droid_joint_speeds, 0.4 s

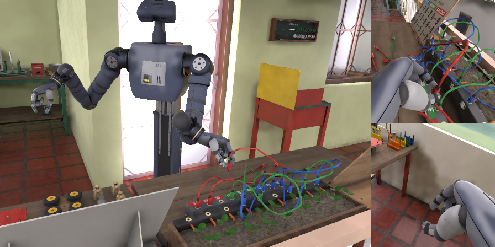R joints -11 37 32 140 30 -89 51, 419 -413 214, 36 16 -92, 74 -65 17, 15, tips 15 25 124, 15 68 126, 6 43 74, -10 40 66, -21 39 59. L joints 21 0 6 103 -63 -100 115, 515 445 155, 52 51 -68, 66 -75 -6, 0, tips 12 -38 124, 16 -62 125, 6 -44 63, -11 -43 56, -22 -41 51. Torso joints 719. Base. Camera 1451 557 611, -91 -26 -32, -29 96 4

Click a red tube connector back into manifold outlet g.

[0.01, 0.00, 0.00, 0.01, 0.00, -0.01, 0.01, 0.84, 0.000, 0.000, 0.000, 0.000, 0.000, 0.000, 0.000, 0.000, 0.000, 0.000, 0.000, 0.000, 0.000, 0.000, 0.000, 0.27, -0.05, 0.07, -0.55, 0.04, 0.09, 0.33, 1.00, 0.003, -0.015, -0.007, 0.003, 0.012, -0.006, 0.000, -0.002, -0.003, 0.000, 0.000, 0.000, 0.000, 0.000, 0.000, -0.002, 0.000, 0.000, 0.000]
